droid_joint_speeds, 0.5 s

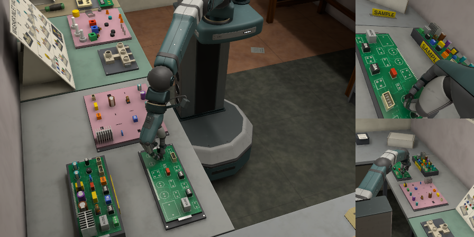R joints 39 66 44 39 26, 684 -462 37, 14 23 -96, 50 -85 -13, 3, tips 15 34 124, 16 59 125, 7 44 63. Torso joints 541. Base. Camera 1462 -667 909, -70 24 -67, 33 95 0

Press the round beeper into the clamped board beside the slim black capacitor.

[0.00, -0.01, 0.07, -0.09, 0.02, 1.00, 0.002, 0.002, 0.001, 0.000, 0.000, 0.000, 0.000, 0.002, -0.002, 0.000, 0.000, 0.000, 0.000]
